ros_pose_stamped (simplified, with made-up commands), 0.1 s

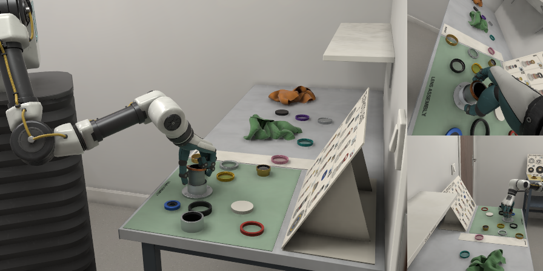R 443 -321 51, -1 -1 -100, 87 50 -2, 64, tips 15 7 124, 24 86 125, 6 86 125, -10 41 65, -22 39 59. Base. Camera 159 -1483 604, 24 91 -34, 96 -27 -3
pose: {position: {x: 0.4430, y: -0.3214, z: 0.0513}, orientation: {x: -0.500, y: -0.866, z: 0.008, w: 0.003}}
gripper: {position: 0.0637}
thumb: {thumb_x: 0.0155, thumb_y: 0.0071, thumb_z: 0.1241}
index: {index_x: 0.0239, index_y: 0.0858, index_z: 0.1255}
middle: {middle_x: 0.0060, middle_y: 0.0857, middle_z: 0.1251}
ring: {ring_x: -0.0097, ring_y: 0.0408, ring_z: 0.0653}
little: {little_x: -0.0216, little_y: 0.0392, little_z: 0.0593}
base: {forward: 0.0000, left: 0.0000, turn_left: 0.000}

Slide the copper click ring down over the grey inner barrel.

pose: {position: {x: 0.4423, y: -0.3221, z: 0.0600}, orientation: {x: -0.500, y: -0.865, z: 0.040, w: 0.014}}
gripper: {position: 0.0640}
thumb: {thumb_x: 0.0156, thumb_y: 0.0072, thumb_z: 0.1241}
index: {index_x: 0.0239, index_y: 0.0857, index_z: 0.1255}
middle: {middle_x: 0.0060, middle_y: 0.0855, middle_z: 0.1251}
ring: {ring_x: -0.0097, ring_y: 0.0400, ring_z: 0.0661}
little: {little_x: -0.0214, little_y: 0.0391, little_z: 0.0597}
base: {forward: 0.0000, left: -0.0001, turn_left: 0.000}
